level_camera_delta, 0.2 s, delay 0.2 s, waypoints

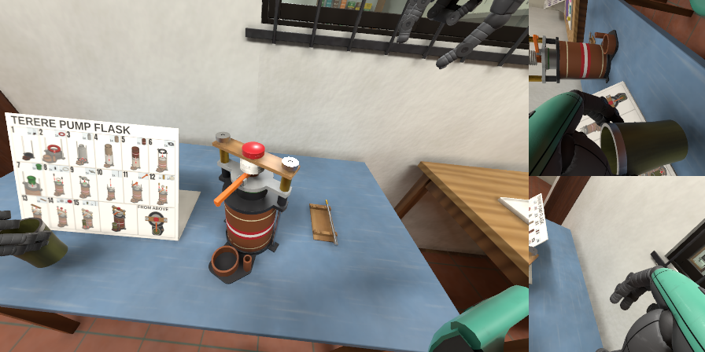R 249 1 336, -28 94 20, -75 -35 56, 55, tips 15 12 124, 24 81 125, 6 82 125, -10 40 66, -21 39 60. L -448 348 187, 5 77 64, -100 0 8, 56, tips 15 -10 124, 24 -81 125, 6 -81 125, -10 -42 56, -22 -42 51. Base. Head -19 27. Camera 469, 5 64 77, 100 -8 0

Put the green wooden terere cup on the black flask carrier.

R500500500500499500501t500500500i501501500m500500500r500500500l500500500 L586491486501524500486t502478497i499511499m500512498r500500500l500500500 B500500500 E502501
